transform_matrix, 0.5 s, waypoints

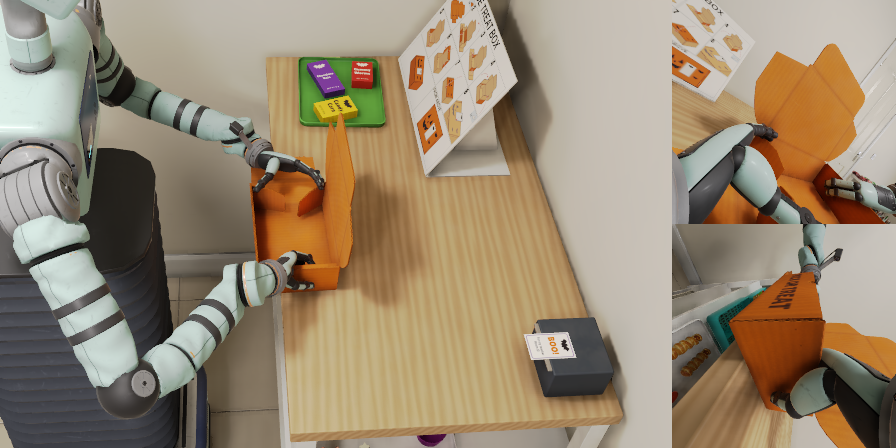R 456 -118 888, 68 1 -74, 17 97 16, 6, tips 13 35 103, 17 52 103, 3 55 104. L 425 89 931, 2 -100 -7, -100 -2 -6, 81, tips 18 24 96, 18 -103 96, 8 -106 95. Base. Camera 330 -1157 2190, 11 67 -73, 99 -9 6
right matrix: -0.717 0.165 0.677 0.456 0.230 0.973 0.006 -0.118 -0.658 0.160 -0.736 0.888; gripper: 0.006; thumb: 0.013 0.035 0.103; index: 0.017 0.052 0.103; middle: 0.003 0.055 0.104
left matrix: -0.058 -0.998 0.025 0.425 -0.073 -0.021 -0.997 0.089 0.996 -0.060 -0.072 0.931; gripper: 0.081; thumb: 0.018 0.024 0.096; index: 0.018 -0.103 0.096; middle: 0.008 -0.106 0.095
base: 0.000 0.000 0.000

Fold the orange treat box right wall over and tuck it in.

right matrix: -0.663 0.100 0.742 0.458 0.164 0.986 0.014 -0.114 -0.730 0.131 -0.670 0.878; gripper: 0.001; thumb: 0.014 0.042 0.100; index: 0.017 0.055 0.103; middle: 0.003 0.053 0.104
left matrix: -0.053 -0.998 0.021 0.424 -0.066 -0.017 -0.998 0.089 0.996 -0.054 -0.065 0.929; thumb: 0.013 0.024 0.096; index: 0.018 -0.103 0.095; middle: 0.003 -0.103 0.096
